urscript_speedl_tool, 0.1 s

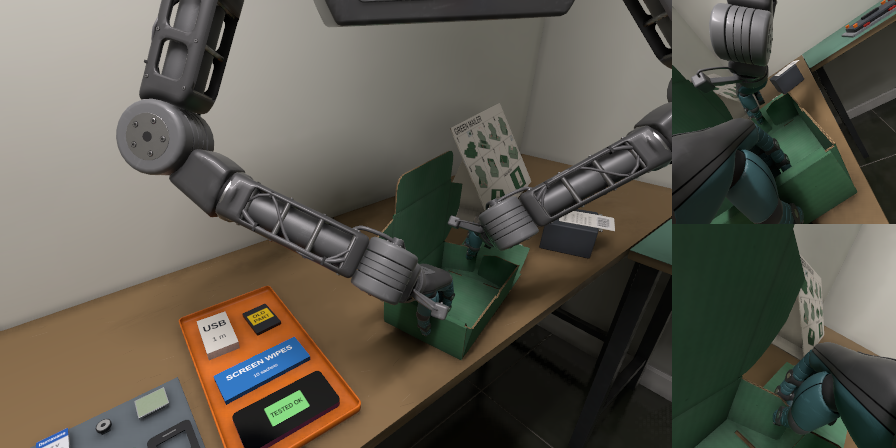R 284 458 719, -12 94 31, 41 -24 88, 0, tips 14 41 124, 25 53 126, 5 54 125, -10 43 56. L 157 462 516, 13 98 14, -64 19 -75, 31, tips 14 -18 125, 23 -64 125, 6 -64 124, -10 -42 67. Base. Camera 513, -2 46 89, 100 4 0

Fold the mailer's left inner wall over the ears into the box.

speedl(in_tool([0.000, 0.000, 0.000, 0.00, 0.00, 0.00]), a=5) # right
rq_move(255) # right
set_thumb([0.000, 0.000, 0.000]) # right
set_index([0.000, 0.000, 0.000]) # right
set_middle([0.000, 0.000, 0.000]) # right
set_ring([0.000, 0.000, 0.000]) # right
speedl(in_tool([0.002, -0.003, 0.000, 0.18, 0.00, -0.02]), a=5) # left
rq_move(255) # left
set_thumb([0.010, -0.065, -0.041]) # left
set_index([-0.006, 0.027, -0.010]) # left
set_middle([0.004, 0.024, -0.009]) # left
set_ring([-0.001, -0.006, -0.009]) # left
set_base([0.000, 0.000, 0.00])
